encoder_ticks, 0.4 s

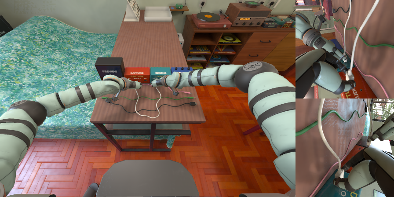R joints 85 35 -110 71 -28 -4 67, 631 -55 34, 74 -1 -68, -7 99 -9, 8, tips 14 24 104, 13 53 105, 6 38 53. L joints 56 43 -64 91 53 -31 -30, 584 67 67, 74 0 -68, 1 100 1, 9, tips 12 -24 104, 13 -53 105, 6 -38 53. Torso joints 282. Base. Head 0 49. Camera 114 0 571, 59 0 -81, 0 -100 0
3018,2441,795,2852,1731,2006,2809,8,14,24,104,13,53,105,6,38,53,2689,2538,1322,3086,2656,1690,1711,9,12,-24,104,13,-53,105,6,-38,53,282,0,0,2048,2046,2604

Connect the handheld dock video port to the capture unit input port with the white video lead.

3005,2437,820,2820,1696,2057,2777,0,14,50,94,18,27,94,6,38,53,2691,2538,1320,3084,2658,1692,1709,0,13,-31,102,14,-46,103,6,-38,53,282,0,0,2048,2046,2604
